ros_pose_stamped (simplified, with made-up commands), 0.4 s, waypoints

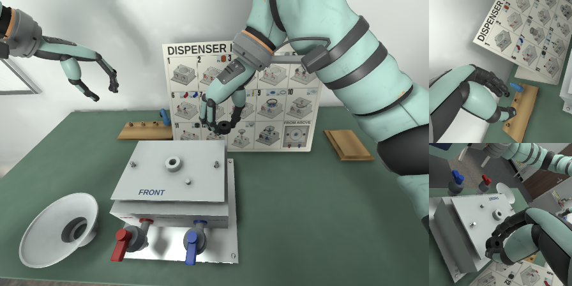R 483 41 184, -1 0 -100, -49 87 0, 19, tips 13 21 104, 20 53 105, 6 53 105. L 529 313 221, 0 0 -100, -91 42 0, 28, tips 12 -19 105, 20 -59 105, 6 -60 106. Base. Camera 261 14 388, 65 14 -75, 15 -99 -5
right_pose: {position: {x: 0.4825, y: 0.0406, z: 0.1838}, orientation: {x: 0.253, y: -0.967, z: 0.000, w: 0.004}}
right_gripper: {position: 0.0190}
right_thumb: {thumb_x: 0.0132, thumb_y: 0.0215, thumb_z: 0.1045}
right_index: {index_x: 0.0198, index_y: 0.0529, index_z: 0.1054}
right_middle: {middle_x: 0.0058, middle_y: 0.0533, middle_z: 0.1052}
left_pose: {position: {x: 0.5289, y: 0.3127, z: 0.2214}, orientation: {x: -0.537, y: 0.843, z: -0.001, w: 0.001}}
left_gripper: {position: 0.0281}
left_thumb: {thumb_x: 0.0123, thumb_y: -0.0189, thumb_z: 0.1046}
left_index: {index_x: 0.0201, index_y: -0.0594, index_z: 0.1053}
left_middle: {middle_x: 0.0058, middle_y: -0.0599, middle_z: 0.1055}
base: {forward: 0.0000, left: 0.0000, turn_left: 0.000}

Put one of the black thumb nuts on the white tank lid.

right_pose: {position: {x: 0.4822, y: 0.0427, z: 0.1838}, orientation: {x: 0.253, y: -0.967, z: 0.002, w: 0.004}}
right_gripper: {position: 0.0040}
right_thumb: {thumb_x: 0.0137, thumb_y: 0.0350, thumb_z: 0.1008}
right_index: {index_x: 0.0193, index_y: 0.0489, index_z: 0.1041}
right_middle: {middle_x: 0.0048, middle_y: 0.0452, middle_z: 0.1016}
left_pose: {position: {x: 0.5285, y: 0.3149, z: 0.2208}, orientation: {x: -0.537, y: 0.844, z: -0.002, w: 0.001}}
left_gripper: {position: 0.0282}
left_thumb: {thumb_x: 0.0125, thumb_y: -0.0187, thumb_z: 0.1046}
base: {forward: -0.0408, left: 0.1012, turn_left: 0.000}
